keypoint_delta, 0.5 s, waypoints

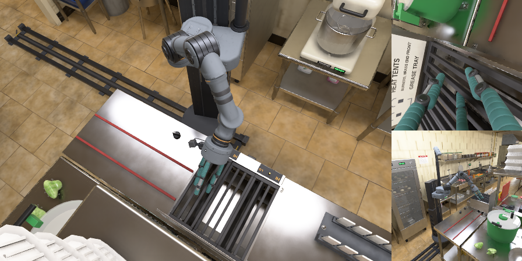R -60 982 246, -38 70 -60, -54 36 76, 47. Base. Camera 2072, -7 89 44, 100 8 0

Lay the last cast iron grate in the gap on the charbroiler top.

R501513506493497502502492488 B500500500
